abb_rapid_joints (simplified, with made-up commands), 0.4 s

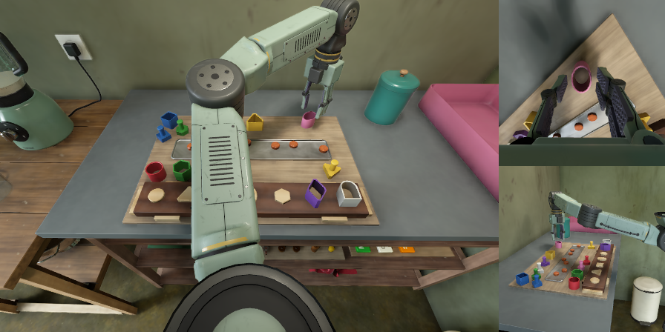R joints -15 105 89 65 77 98 -8, 819 -199 893, 0 1 -100, -69 -73 0, 47. Torso joints 572. Base. Head 0 50. Camera 233 0 1297, 65 0 -76, 0 -100 0
MoveAbsJ [-15.0,105.0,88.7,65.4,76.8,97.7,-8.1], v10, fine, tool0;
g_MoveTo 47.2;
Set_torso [571.5];
Set_base [0.0,0.0,0.0];
Set_head [0.1,49.8];

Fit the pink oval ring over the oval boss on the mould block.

MoveAbsJ [-15.6,103.5,89.6,67.0,77.7,96.0,-8.7], v60, fine, tool0;
Set_base [-0.1,0.1,0.0];
